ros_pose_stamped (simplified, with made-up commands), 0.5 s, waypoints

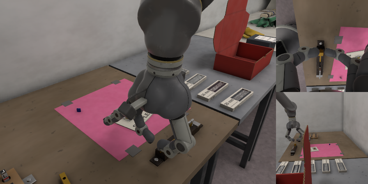R 485 271 54, 6 -1 -100, 99 -15 6, 12, tips 0 -19 157, 30 121 160, 0 17 160, -30 122 159. Base. Camera 316 577 379, 50 -71 -49, -82 -58 0
pose: {position: {x: 0.4853, y: 0.2711, z: 0.0544}, orientation: {x: 0.759, y: 0.651, z: 0.017, w: 0.023}}
gripper: {position: 0.0119}
thumb: {thumb_x: 0.0000, thumb_y: -0.0187, thumb_z: 0.1573}
index: {index_x: 0.0303, index_y: 0.1212, index_z: 0.1601}
middle: {middle_x: 0.0000, middle_y: 0.0165, middle_z: 0.1601}
ring: {ring_x: -0.0303, ring_y: 0.1223, ring_z: 0.1592}
base: {forward: 0.0000, left: 0.0000, turn_left: 0.000}

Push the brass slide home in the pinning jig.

pose: {position: {x: 0.4858, y: 0.2726, z: 0.0481}, orientation: {x: 0.759, y: 0.651, z: 0.019, w: 0.022}}
gripper: {position: 0.0040}
thumb: {thumb_x: 0.0000, thumb_y: -0.0142, thumb_z: 0.1583}
index: {index_x: 0.0303, index_y: 0.1252, index_z: 0.1571}
middle: {middle_x: 0.0000, middle_y: 0.0120, middle_z: 0.1601}
ring: {ring_x: -0.0303, ring_y: 0.1243, ring_z: 0.1571}
